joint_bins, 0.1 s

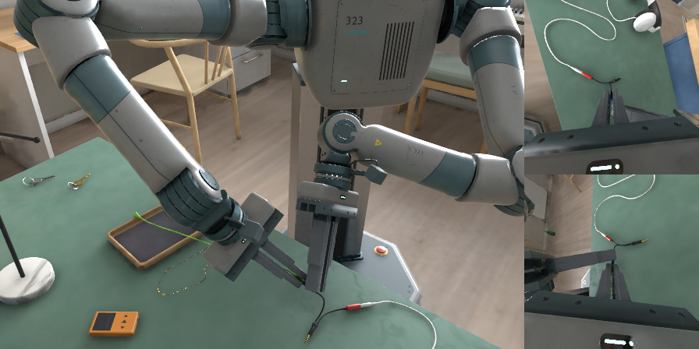R joints -61 126 29 112 -32 33 -22, 508 -245 46, -4 63 -77, 46 -68 -58, 5. L joints 62 -5 -83 109 26 -99 140, 529 -215 45, 58 -25 -78, 47 -67 57, 8. Torso joints 622. Base. Camera 1064 -380 654, -81 11 -57, 14 99 0

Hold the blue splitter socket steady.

129 127 127 129 127 128 128 0 128 128 128 128 128 128 128 0 128 128 128 128
